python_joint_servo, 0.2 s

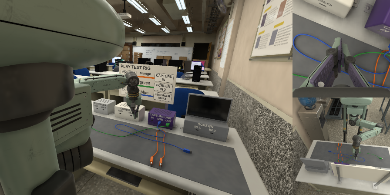R joints -63 99 78 113 -87 -87 -73, 743 48 90, 31 3 -95, 36 -93 9, 0. Torso joints 533. Base. Camera 39 -276 435, 90 33 -28, 36 -93 5
arm.servo_j([-1.096, 1.720, 1.368, 1.970, -1.526, -1.520, -1.276])
arm.gripper.move(0.000)
torso.move(0.533)
base.move(0.000, 0.000, 0.000)

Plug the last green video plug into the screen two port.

arm.servo_j([-1.232, 1.709, 1.357, 2.006, -1.513, -1.527, -1.343])
